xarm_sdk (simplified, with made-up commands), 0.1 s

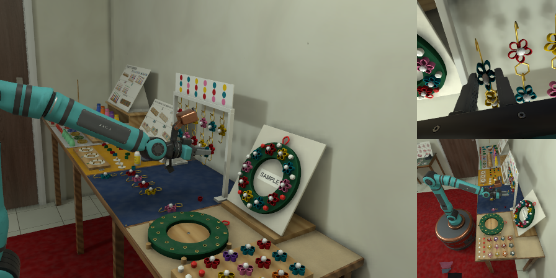R 799 -74 200, 99 -4 -15, 4 100 -1, 26. Base. Camera 91 -1139 601, 54 80 -26, 84 -54 6
arm.set_servo_cartesian([799.0, -74.1, 200.0, -176.8, 81.4, -179.2])
arm.set_gripper_position(199)
base.move(0.0, 0.0, 0.0)

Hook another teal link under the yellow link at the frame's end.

arm.set_servo_cartesian([829.7, -78.5, 204.2, -169.5, 89.0, -169.9])
arm.set_gripper_position(168)
base.move(0.2, -0.1, 0.0)
